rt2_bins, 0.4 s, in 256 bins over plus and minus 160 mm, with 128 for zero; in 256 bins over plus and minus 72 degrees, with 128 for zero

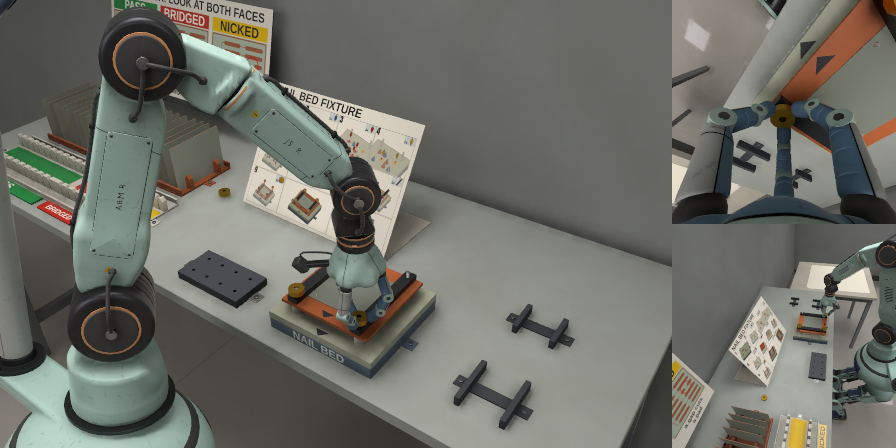R 261 -226 100, 0 -1 -100, 99 15 -1, 22, tips 0 -19 145, 16 9 146, -18 10 146. Base. Camera -411 -712 853, 65 51 -56, 60 -80 -4

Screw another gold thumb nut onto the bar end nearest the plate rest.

0 130 127 128 128 128 42 242 128 128 128 128 128 128 128 128 128 128 128 128
